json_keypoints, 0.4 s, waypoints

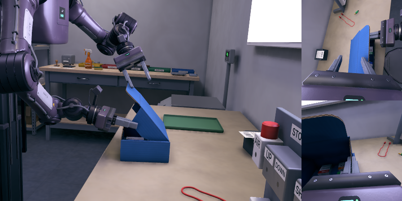R 407 -154 127, 98 -3 -20, -4 -100 -4, 2. L 419 -24 258, 43 -46 -78, -88 -1 -48, 60. Base. Camera 414 -1121 408, 4 98 -20, 100 -3 6
{"right": {"points": [289.3, -150.0, 150.6, 407.3, -143.1, 127.1, 406.3, -165.0, 126.2]}, "left": {"points": [368.2, 31.5, 351.4, 384.4, -24.3, 239.1, 454.5, -23.4, 277.0]}, "base": [0.0, 0.0, 0.000]}

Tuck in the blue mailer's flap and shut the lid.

{"right": {"points": [290.6, -148.7, 151.1, 408.3, -142.5, 126.2, 407.5, -163.0, 125.5]}, "left": {"points": [339.1, 22.4, 314.8, 361.9, -27.8, 201.0, 430.3, -27.5, 242.7]}, "base": [0.0, -0.1, 0.000]}
